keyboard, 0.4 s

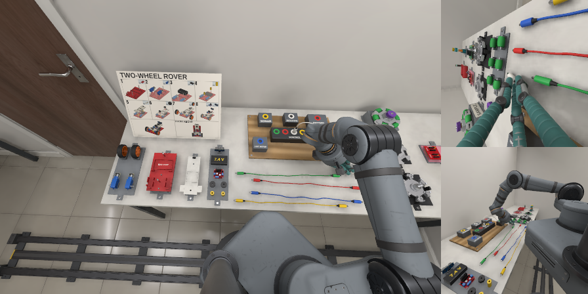R 561 762 277, 74 64 -22, -55 38 -74, 9. Base. Camera 781, 0 89 46, 100 0 0

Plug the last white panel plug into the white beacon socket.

> a1 r6 x9
